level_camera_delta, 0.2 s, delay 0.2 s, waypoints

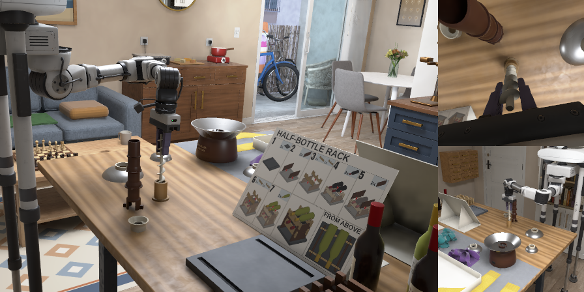R -149 432 1335, -4 100 -4, -59 1 81, 26. Base. Camera 598, 2 29 96, 100 -7 0

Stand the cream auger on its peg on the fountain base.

R504421509501501500487 B500500500
